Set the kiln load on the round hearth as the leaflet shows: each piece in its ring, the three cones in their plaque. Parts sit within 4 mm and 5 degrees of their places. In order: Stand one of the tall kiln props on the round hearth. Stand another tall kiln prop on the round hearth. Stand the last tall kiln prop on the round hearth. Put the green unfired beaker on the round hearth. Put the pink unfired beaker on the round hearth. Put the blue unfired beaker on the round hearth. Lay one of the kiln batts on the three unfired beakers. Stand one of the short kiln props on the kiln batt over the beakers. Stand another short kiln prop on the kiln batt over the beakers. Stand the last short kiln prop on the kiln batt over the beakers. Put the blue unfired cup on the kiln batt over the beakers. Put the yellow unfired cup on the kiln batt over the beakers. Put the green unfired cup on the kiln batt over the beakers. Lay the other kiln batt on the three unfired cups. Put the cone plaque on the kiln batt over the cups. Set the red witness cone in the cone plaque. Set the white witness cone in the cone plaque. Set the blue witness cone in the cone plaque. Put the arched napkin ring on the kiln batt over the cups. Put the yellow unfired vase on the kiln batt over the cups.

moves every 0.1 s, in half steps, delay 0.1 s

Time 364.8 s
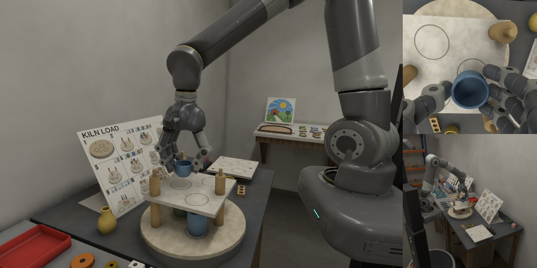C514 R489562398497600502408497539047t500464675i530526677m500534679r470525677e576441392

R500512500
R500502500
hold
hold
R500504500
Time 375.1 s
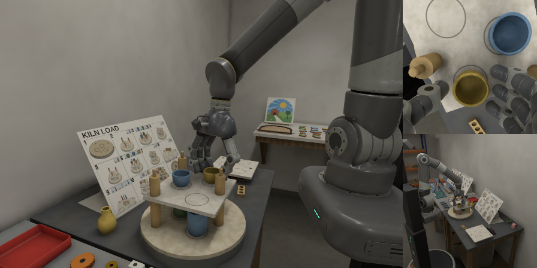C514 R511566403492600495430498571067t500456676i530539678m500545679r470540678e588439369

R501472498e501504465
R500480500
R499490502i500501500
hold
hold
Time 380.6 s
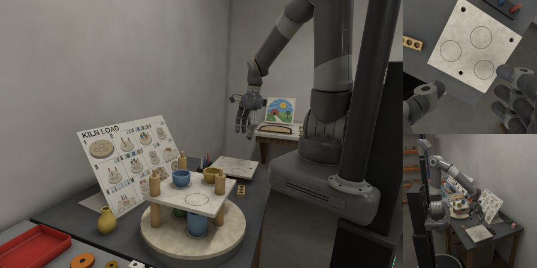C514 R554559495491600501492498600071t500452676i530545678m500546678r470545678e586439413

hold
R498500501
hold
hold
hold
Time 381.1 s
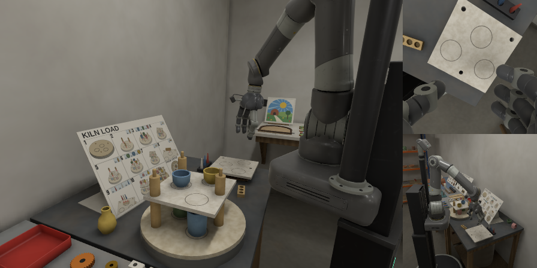C514 R554559495491600501492498600071t500452676i530545678m500546678r470545678e586439413

hold
R488490505t500501499i500499500m500498500r500499500 B500500500
R473482509500496500500
R450482517499492502500t500501500
R430488526499490504500
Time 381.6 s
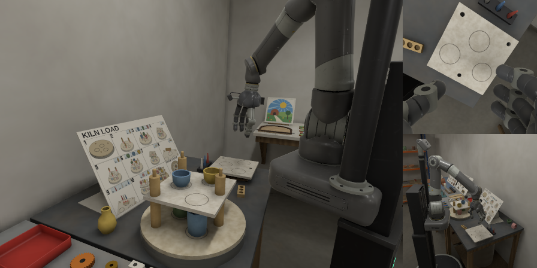C514 R549557496491600501490498599069t500453675i530545678m500545678r470545678e587439414

R425494531499490504500
R429500530499490502500e560510612
R430502526499490502500
R425504529499490504500
R413506538501488504500
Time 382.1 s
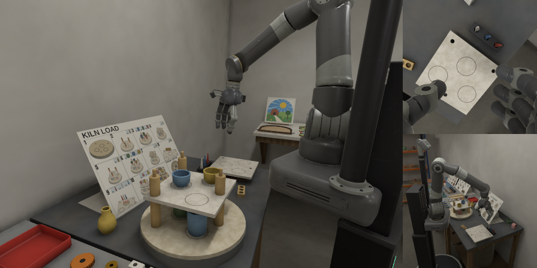C514 R529556504489599499480499598068t500453676i530545678m500545678r470545678e601441442

R402512545501486504500
R393516549501486504500
R390518552499486504500
R391520555499484504500
R393524555500482506500e436572582
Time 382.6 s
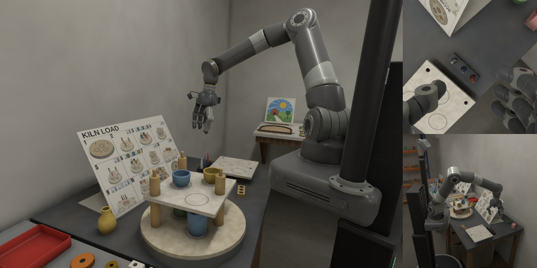C514 R501560517487599495467500595068t500453676i530545678m500545678r470545678e593454472

R393528555500480506500e429578574
R396532554500480506500e421582561
R393540549500478506500e414588548
R394544543500478506500e409596537
R400548532498476506500
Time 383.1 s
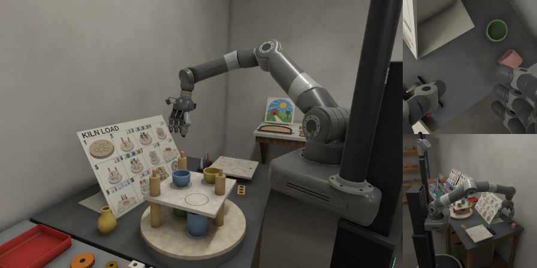C514 R471569531484598490450501586068t500453676i530545678m500545678r470545678e571478492

R407550520498476508500
R413554505498476508500
R423556493498476506500
R437554487498478506500
R452548485498480506500
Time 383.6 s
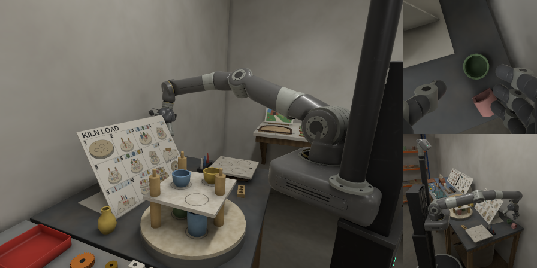C514 R448585532483597482431501573068t500453676i530545678m500545678r470545678e545506493

R472538490501488504500
R487528496501496502500
R496514499
R498504499
hold
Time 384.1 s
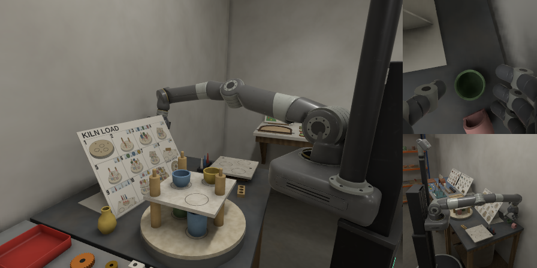C514 R442593530483597481426500567068t500453676i530545678m500545678r470545678e537517490

hold
R502510501
R502522501
R502532501
R500536500
R501530502
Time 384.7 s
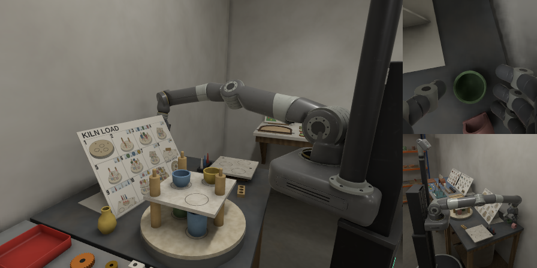C514 R442597530483597481426500568068t500453676i530545678m500545678r470545678e537518491

R502520501
hold
R500502500
hold
hold
Rt500504500i500496500m500496500r500496500
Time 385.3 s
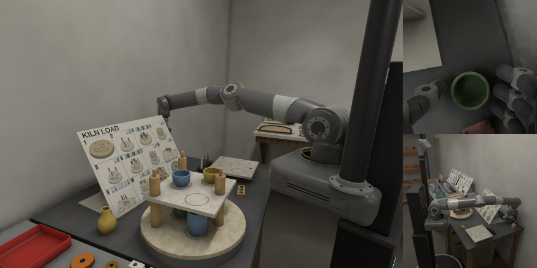C514 R443602530483597481426500568068t500453676i530545678m500545678r470545678e537520491

Rt500512500i500488500m500488500r500488500
Rt500512500i500488500r500488500
Rt500512500i500489500m500489500r500489500
Rt500504499i500499500m500499500r500499500
Rt500505498i500500499m500498499r500500499
Rt500507498i500499499m500496499r500500499
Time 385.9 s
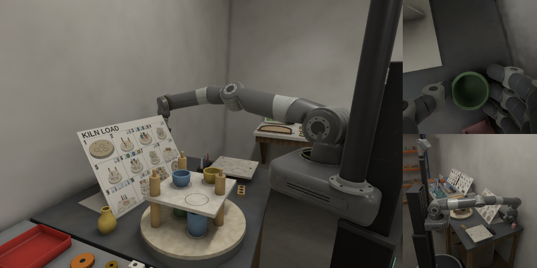C514 R443602530483597481426500568049t500464676i530532678m500535678r470532678e537520491

Rt500506498
Rt500506499i500497500m500492499r500497500
hold
Rt500506499m500491498
R500496500i500498500r500498500
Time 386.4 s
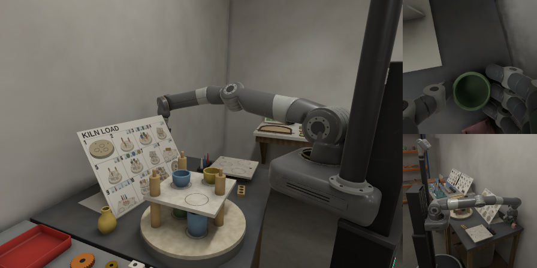C514 R443602530483597481426500568048t500466675i530530677m500537678r470531677e537520491

R500482500m500490499
R500462500
R504434499500498500500
R510410501
R521392500500494500500e523444500
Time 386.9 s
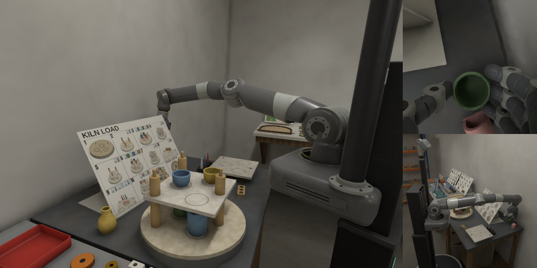C514 R443591530483597481426500567048t500466675i530529677m500536679r470529677e538516491

R532384497500488500500
R547384496500482500500
R558390491498478499500
R569398482498474499500
R578406472498472499500
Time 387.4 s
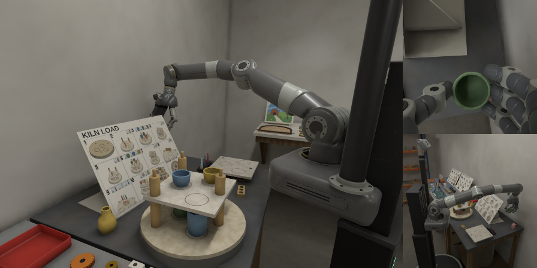C514 R455560529485597479417499555047t500466675i530529677m500536679r470529677e547497491

R585416457498468499500e579418493
R585428443498466499500e581422485
R579442425499464498500e578424474
R572454408499464498500e570428466
R559468394499464498500e561434459
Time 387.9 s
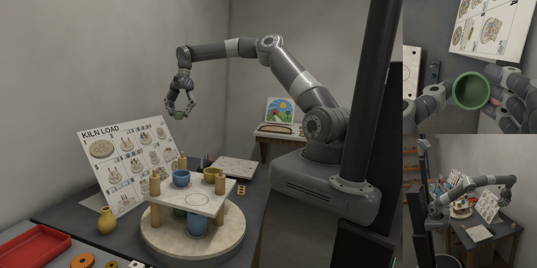C514 R477540514491597476404498527047t500466675i530529677m500536679r470529677e569473487

R548478387498464499500e550444456
R540486380498466499500e540452455
R531492376498468499500e531460457
R522498375498468499500t500507499i500499500m500489497r500499500e520466460
R519502374498468499500e511472461
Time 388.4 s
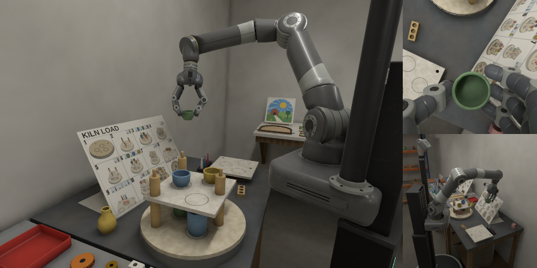C514 R489536482498597475400497496047t500466675i530529677m500536679r470529677e584457474

R513506373498470499500e506476464
R511510372498472499500e498482468
R508512374498472499500
R506516375498470499500
R506518375498470499500
